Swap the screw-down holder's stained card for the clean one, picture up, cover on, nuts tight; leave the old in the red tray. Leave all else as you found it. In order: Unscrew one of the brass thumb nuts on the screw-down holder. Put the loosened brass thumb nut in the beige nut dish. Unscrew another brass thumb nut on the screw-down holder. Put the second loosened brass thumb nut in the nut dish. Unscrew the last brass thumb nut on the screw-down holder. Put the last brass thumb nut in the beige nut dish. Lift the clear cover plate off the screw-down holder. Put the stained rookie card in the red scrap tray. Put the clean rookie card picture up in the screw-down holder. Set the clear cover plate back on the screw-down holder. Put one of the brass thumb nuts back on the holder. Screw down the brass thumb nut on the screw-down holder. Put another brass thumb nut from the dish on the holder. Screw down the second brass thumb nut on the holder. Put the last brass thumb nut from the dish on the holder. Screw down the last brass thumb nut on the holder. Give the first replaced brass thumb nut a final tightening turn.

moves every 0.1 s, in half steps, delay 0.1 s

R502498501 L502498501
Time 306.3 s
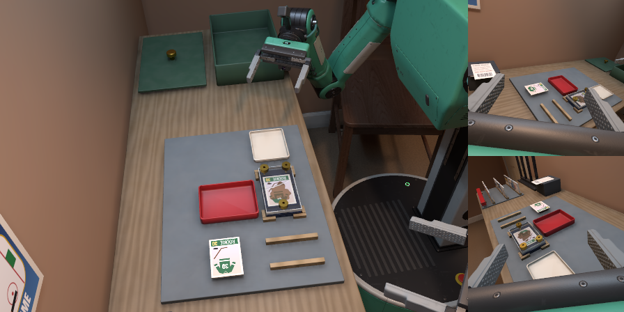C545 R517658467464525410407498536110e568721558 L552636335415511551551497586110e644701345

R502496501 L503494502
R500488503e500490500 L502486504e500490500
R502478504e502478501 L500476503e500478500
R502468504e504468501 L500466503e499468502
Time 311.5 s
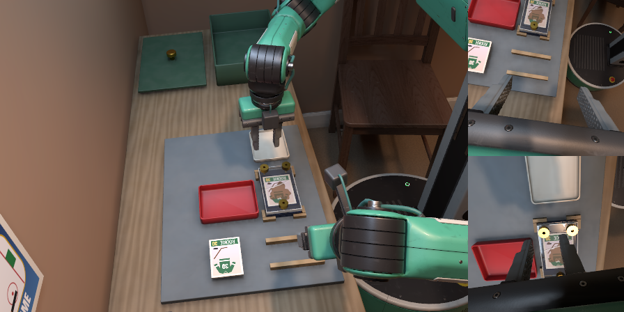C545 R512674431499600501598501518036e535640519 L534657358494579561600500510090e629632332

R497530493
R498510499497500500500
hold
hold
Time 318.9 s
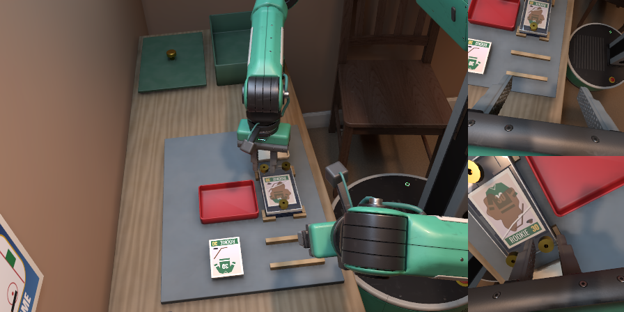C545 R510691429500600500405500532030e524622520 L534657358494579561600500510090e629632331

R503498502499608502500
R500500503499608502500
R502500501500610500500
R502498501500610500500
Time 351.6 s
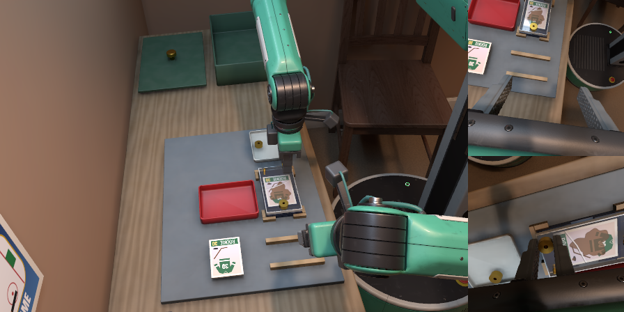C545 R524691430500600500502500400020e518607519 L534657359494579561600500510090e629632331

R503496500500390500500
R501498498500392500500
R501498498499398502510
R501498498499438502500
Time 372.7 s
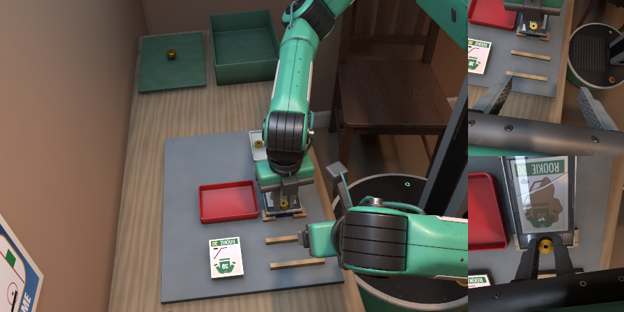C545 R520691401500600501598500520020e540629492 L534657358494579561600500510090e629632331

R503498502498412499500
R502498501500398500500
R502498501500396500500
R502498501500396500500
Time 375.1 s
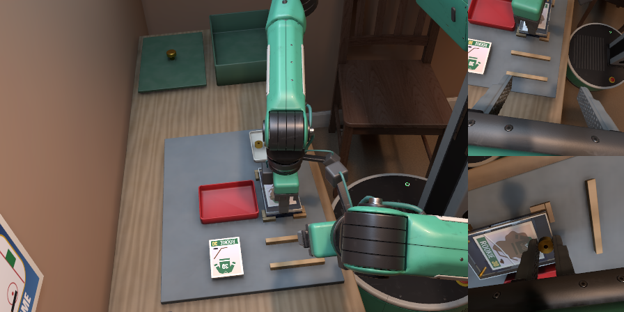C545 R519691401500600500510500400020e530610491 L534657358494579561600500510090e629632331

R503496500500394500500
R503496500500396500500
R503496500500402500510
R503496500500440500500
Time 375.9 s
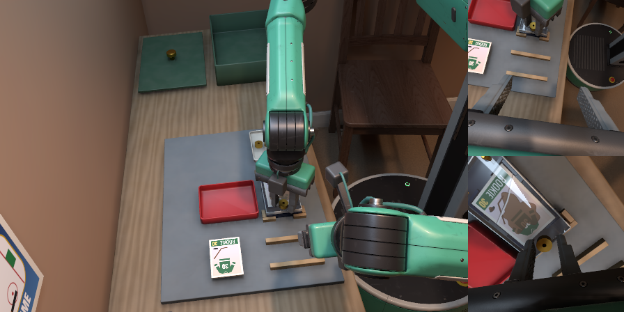C545 R520691401500600500587500451030e530608490 L534657358494579561600500510090e629632331

R502498504499588502500
R502498504500606500500e507516500
R502498501498608499500
R502498501500610500500
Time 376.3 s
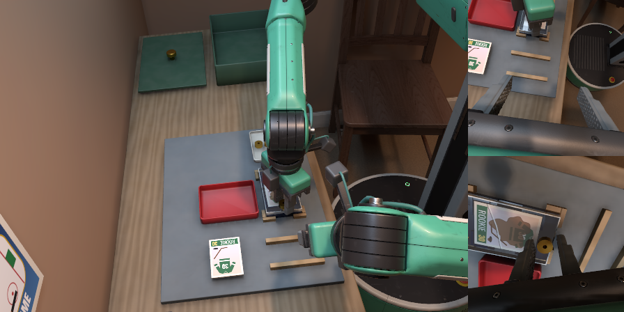C545 R520691401500600500540500408030e530609491 L534657358494579561600500510090e629632331

R502498501500610500500
R503498502499608502500
R502498504499610502500
R500498503498608499500
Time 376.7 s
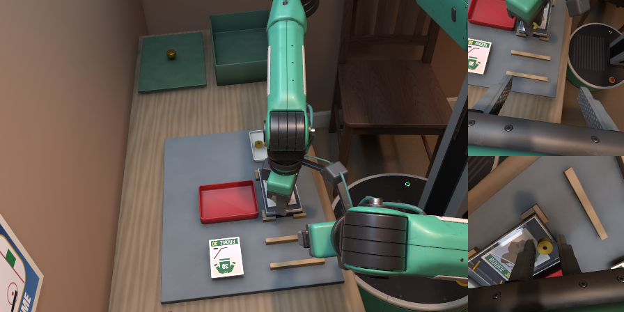C545 R520691401500600500459500409030e531611491 L534657358494579561600500510090e629632331

R500498503498608499500
R500498503500608500500
R503498502500610500500e509518497
R503498502499610502500
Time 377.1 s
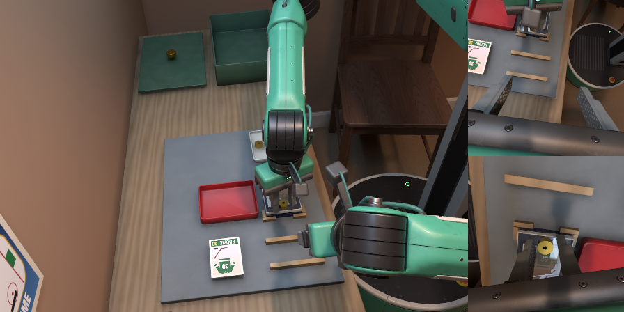C545 R519691401501600500409501459030e531613491 L534657358494579561600500510090e629632331

R502498504500612503500
R500496503500612500500
R502498501500610500500
R500498503500608500500
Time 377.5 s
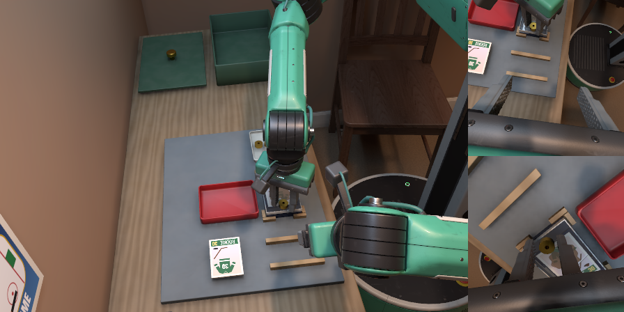C545 R520691401500600500414500550030e532617492 L534657358494579561600500510090e629632331

R503498502499610502500
R502498504499608502500e511522498
R502498504500608500500
R500498503500610500500
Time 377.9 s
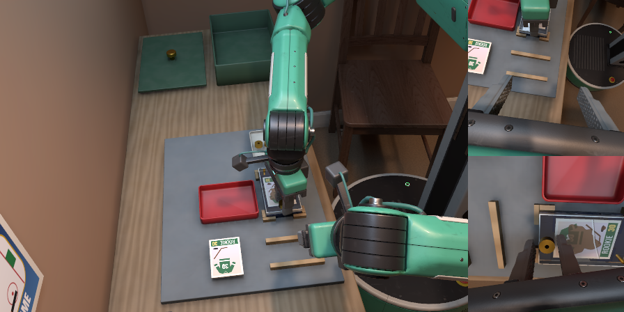C545 R520691401500600500479500598030e534620493 L534657358494579561600500510090e629632331

R502498501500608500500
R503498502500610500500
R503498502500602500500
R500498503499562502500
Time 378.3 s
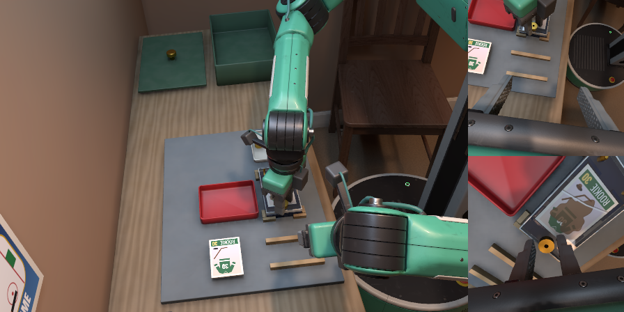C545 R520691401501600500558499582030e536624493 L534657358494579561600500510090e629632331

R500498503499522502500
hold
R503498502500500500470
hold
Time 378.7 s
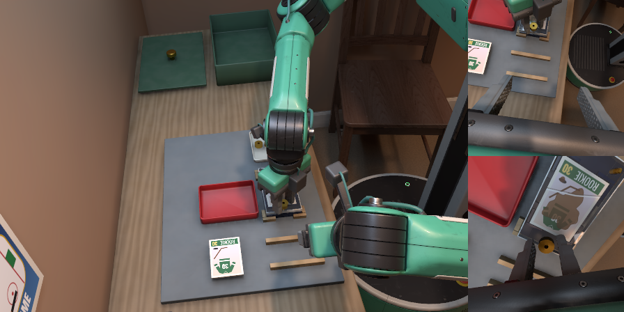C545 R520691401500600500572500569028e537625493 L534657358494579561600500510090e629632331

hold
hold
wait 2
R502498501500452500500
R502498501500406500500
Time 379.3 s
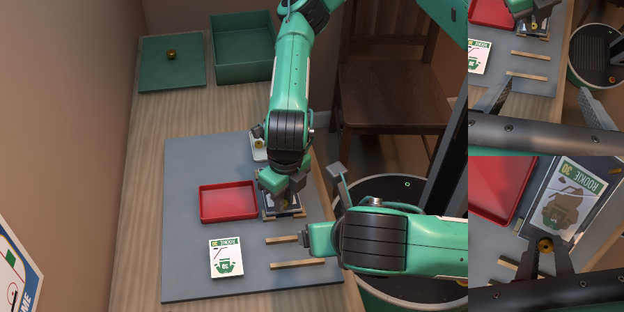C545 R520691401500600500572500569020e537625493 L534657358494579561600500510090e629632331

R502498501500390500500
R502498501500392500500
R502498501500390500500
R502498501500390500500
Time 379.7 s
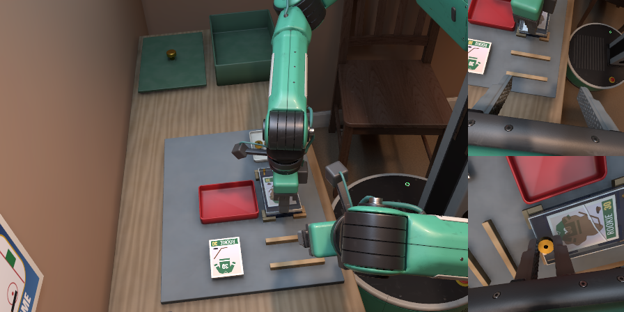C545 R520691401500600500494500600020e534621493 L534657358494579561600500510090e629632331

R502496501500390500500e499490492
R503496500500390500500
R503496500500390500500
R503496500500392500500
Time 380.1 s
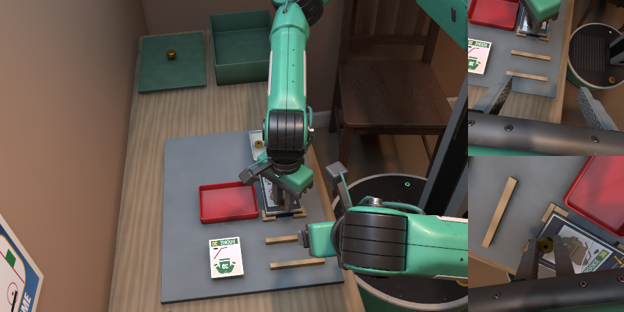C545 R520691401500600500421500562020e533618492 L534657358494579561600500510090e629632331

R503496500500390500500
R503496500500390500500
R503496500500390500500
R503496500500390500500
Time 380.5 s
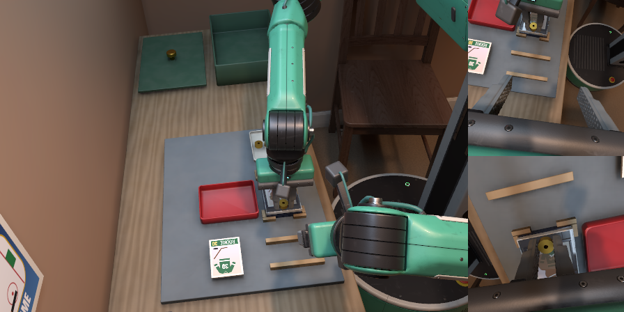C545 R520691401500600501401500484020e532615492 L534657358494579561600500510090e629632331

R503496500500390500500
R503496500500390500500
R503496500500390500500
R504496498500390500500
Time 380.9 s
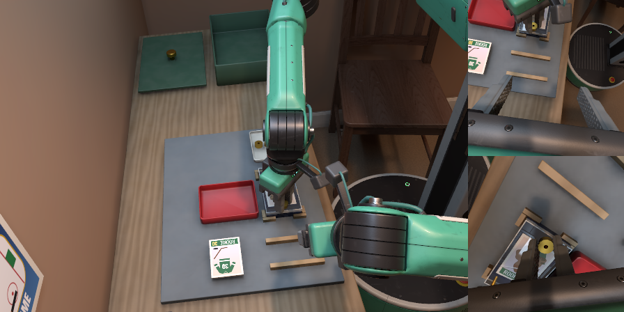C545 R520691401500600501446500416020e531612491 L534657358494579561600500510090e629632331

R504496498500390500500
R503496500498388499500
R503496500500390500500
R503496500500392500500e505500493
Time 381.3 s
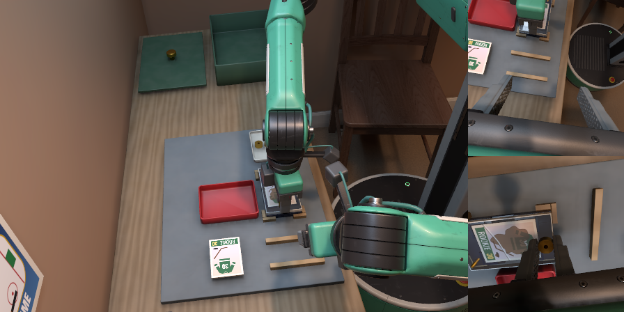C545 R519691401500600500527500404020e530609491 L534657358494579561600500510090e629632331

R503496500500392500500
R503496500500398500510
R503496500500436500500
hold
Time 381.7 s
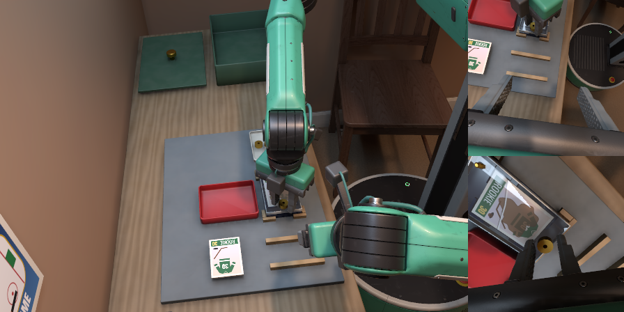C545 R520691401500600500586500449030e530608490 L534657358494579561600500510090e629632331

hold
R502498504499508502500
R502498504499546502500
R500498503500588500500
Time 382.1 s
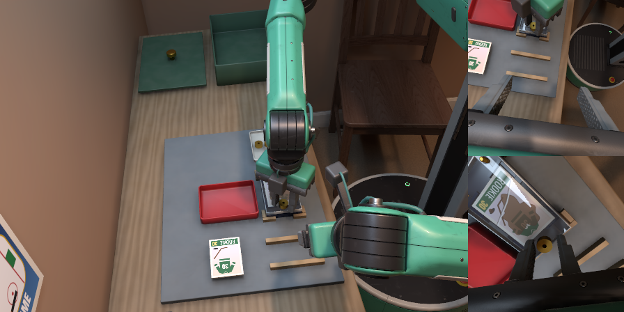C545 R520691401500600500584500446030e530608490 L534657358494579561600500510090e629632331

R502498501500606500500
R503498502498608499500
R502498504498608499500
R500498503500610500500
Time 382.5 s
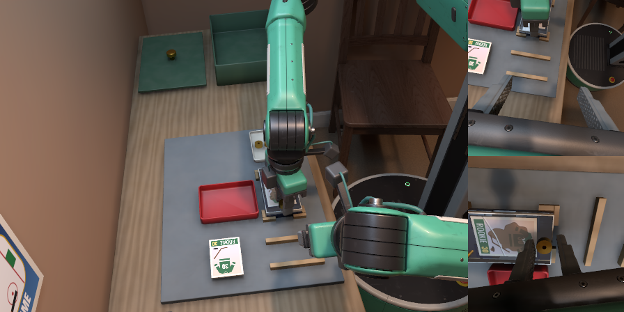C545 R520691401500600500520500402030e530609491 L534657358494579561600500510090e629632331

R502498501500610500500
R503498502499608502500e507516497
R502498504499610502500
R502498504500610500500
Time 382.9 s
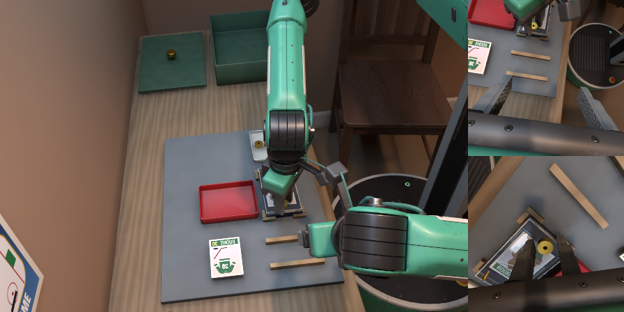C545 R520691401500600500441500419030e531612491 L534657358494579561600500510090e629632331

R500498503500610500500
R502498501500610500500
R502498501499610502500
R503498502499608502500
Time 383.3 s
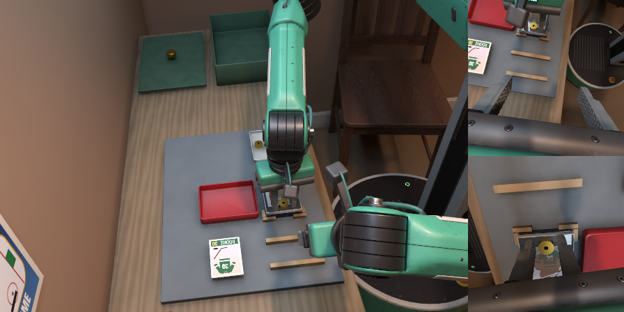C545 R520691401500600501401500490030e532614491 L534657358494579561600500510090e629632331

R502496504500610500500
R500498503500610500500e511520498
R502498501499610502500
R502498504499610502500
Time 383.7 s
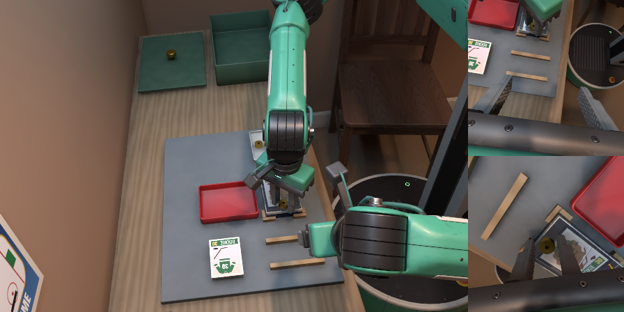C545 R520691401500600500426500567030e533617492 L534657358494579561600500510090e629632331

R502498504500610500500
R502500504500610500500
R502498501499610502500
R502498501500610500500
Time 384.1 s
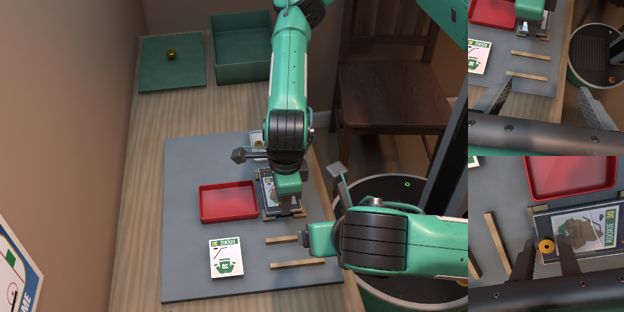C545 R520691401500600500500500600030e534621492 L534657358494579561600500510090e629632331

R500498503500608500500
R500498503499602502500
R502498504500564500500
hold
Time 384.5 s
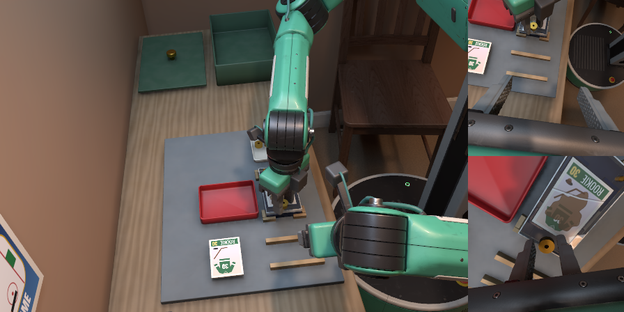C545 R520691401500600500569500572030e536624493 L534657358494579561600500510090e629632331

hold
R502498501499500502470
hold
hold
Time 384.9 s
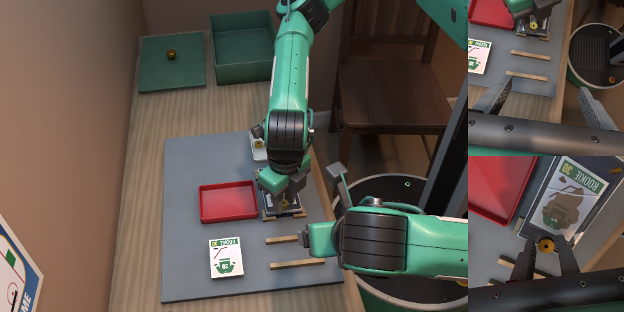C545 R520691401500600500572500569020e536624493 L534657358494579561600500510090e629632331

hold
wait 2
R502498501500452500500e502496494
R502498501500406500500
R502498501500392500500
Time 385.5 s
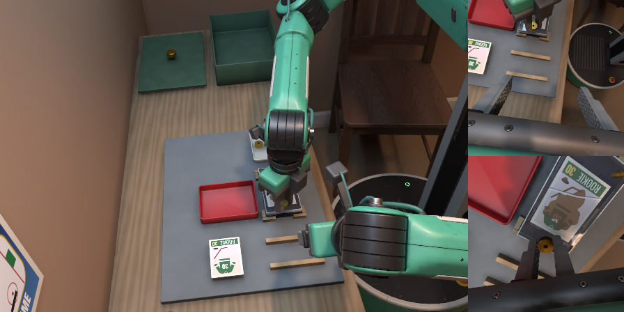C545 R520691401500600500561500579020e536624493 L534657358494579561600500510090e629632331

R502498501500392500500
R502496501500390500500
R502496501500388500500
R502496501500390500500
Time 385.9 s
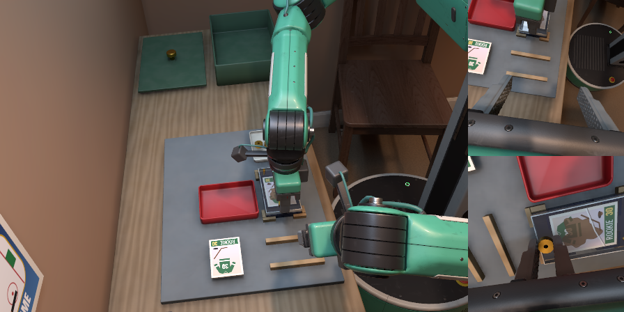C545 R520691401500600500484500599020e534620493 L534657358494579561600500510090e629632331

R500496500500390500500
R501496498500390500500
R501496498499390502500
R501496498499390502500
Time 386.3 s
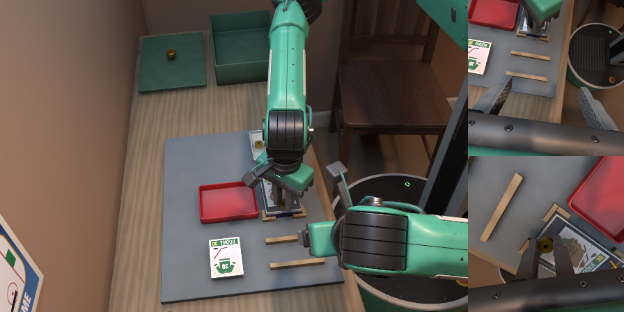C545 R520691402500600501416500554020e532616492 L534656359494579561600500510090e629632331

R503496500500388500500
R504496498500388500500e503494495
R504496498500388500500
R504496498497390500500
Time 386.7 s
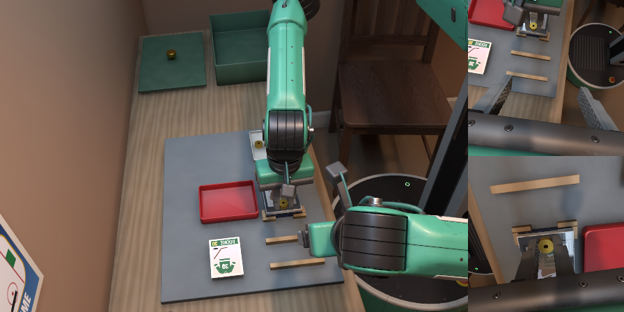C545 R519691402500600501404500474020e531614492 L534657358494579561600500510090e629632331

R504496498497390500500
R504496498500388500500
R504496498500390500500
R506496499500390500500
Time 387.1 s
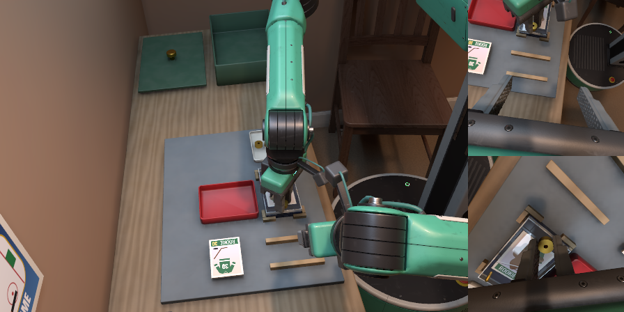C545 R519691402500600500455500411020e531611491 L534657358494579561600500510090e629632331

R506496499500388500500
R506496499500388500500
R506496499500388500500
R506496499500390500500
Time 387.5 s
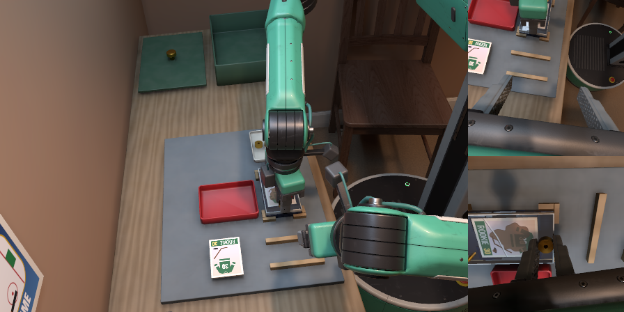C545 R519691401500600500536500407020e530609491 L534657358494579561600500510090e629632331

R504496501500398500511
R504496501500436500500
R503498502500478500500
hold
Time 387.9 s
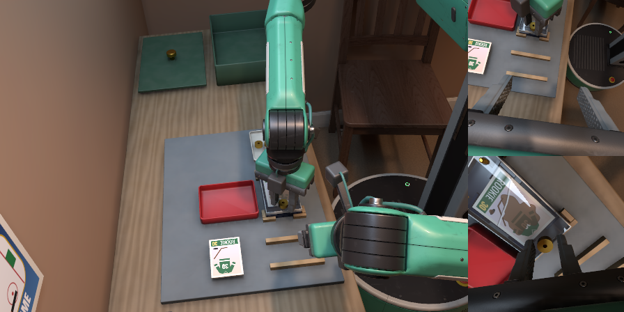C545 R520691401500600500587500451031e530607490 L534657358494579561600500510090e629632331

R502498504500508500500
R503498502500546500500
R502498501500588500500
R502498501500606500500e508514496
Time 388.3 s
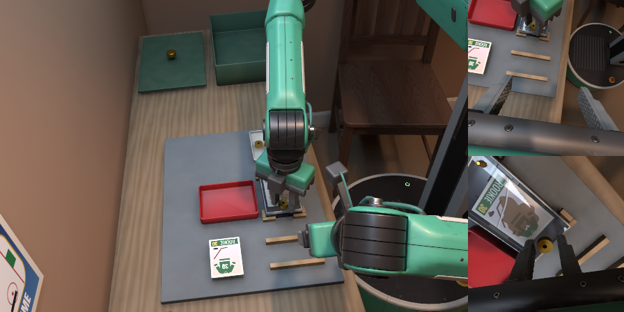C545 R520691401500600500580500439031e530608490 L534657358494579561600500510090e629632331

R500498503500610500500
R502498504500608500500
R500496503499608502500
R502496501499610502500
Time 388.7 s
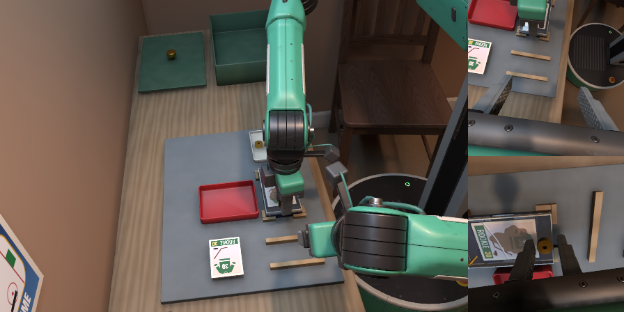C545 R520691401500600500511500401031e530610491 L534657358494579561600500510090e629632331

R503498502500610500500
R503498502500612500500
R500498503499610502500e507518500
R500498503497610500500
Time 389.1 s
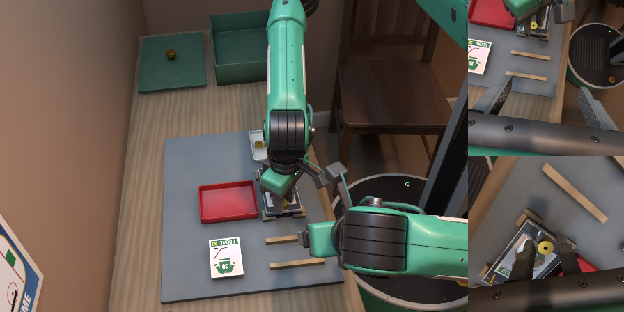C545 R520691401500600501433500426031e531611491 L534657358494579561600500510090e629632331

R502498504498610499500
R502498504500608500500
R503498502500608500500
R502498501500610500500
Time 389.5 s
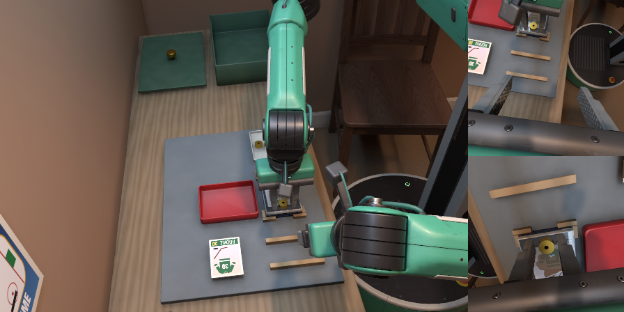C545 R520691401500600500400500500031e531615492 L534657358494579561600500510090e629632331

R500498503500610500500
R502498504499610502500
R502498504499610502500
R502498501500610500500e515520496
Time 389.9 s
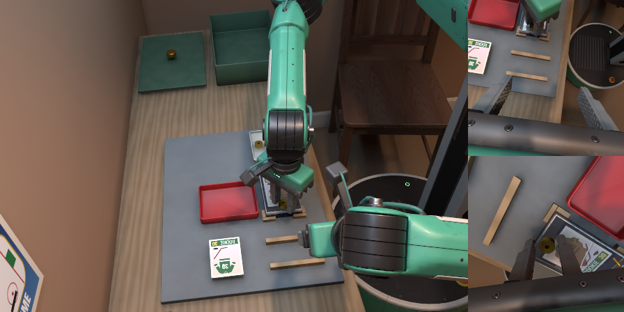C545 R520691401501600500426500567031e532617492 L534657358494579561600500510090e629632331

R502498501500610500500
R503500502500608500500
R502498504500602500500
R500498503500562500500
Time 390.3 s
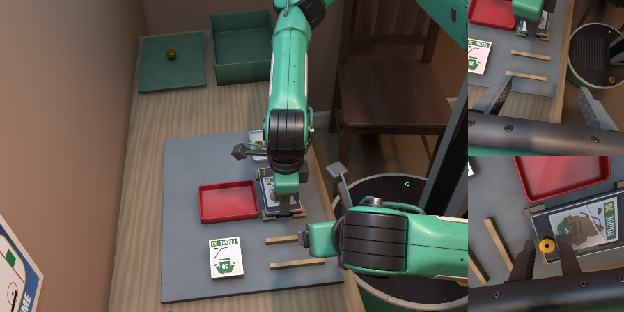C545 R520691401500600500510500599031e535621493 L534657358494579561600500510090e629632331

R500498503500520500500
R503498502500504500500
R503498502500500500470
hold
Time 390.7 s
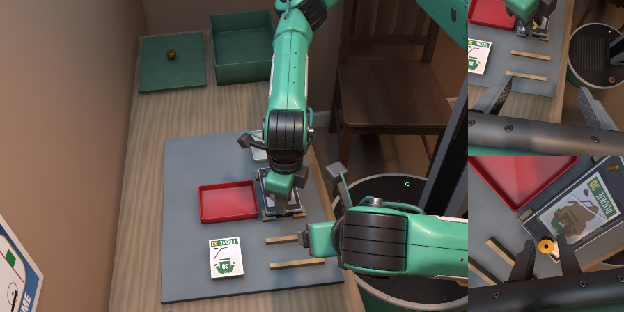C545 R520691401501600500538500593031e535623493 L534657358494579561600500510090e629632331

hold
hold
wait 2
R502498501499454502500
R502496501500408500500
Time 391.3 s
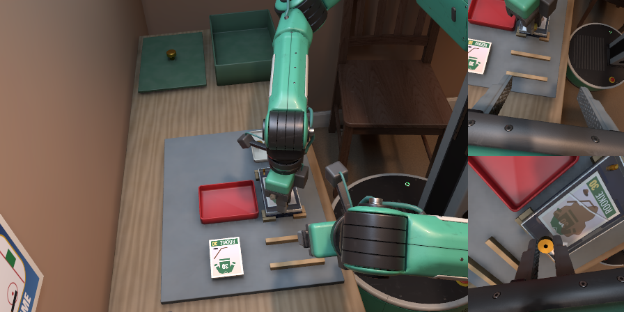C545 R520691401501600500538500593020e535623493 L534657358494579561600500510090e629632331

R502496501500392500500
R500496500499390502500
R500496500499388502500
R500496500500390500500
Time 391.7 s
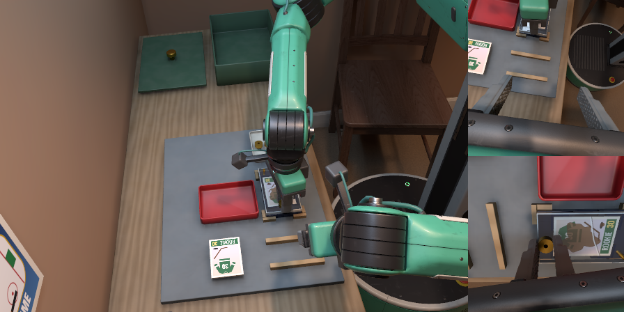C545 R520691401500600500463500593020e533619492 L534657359494579561600500510090e629632331

R501496498500392500500
R501496498500390500500
R501496498497390500500
R502496497497390500500
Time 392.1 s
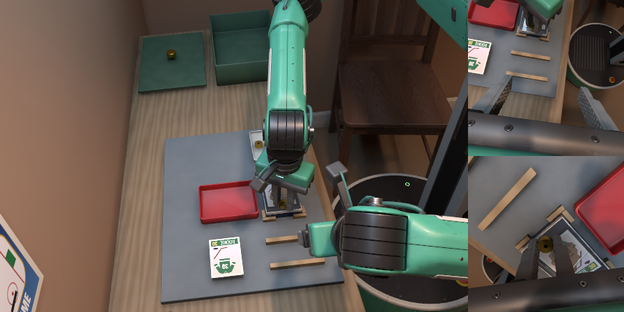C545 R520691402500600501407500536020e532615492 L534657358494579561600500510090e629632331

R502496497500390500500e503494492
R504496498500388500500
R504496498498390499500
R504496498498390499500
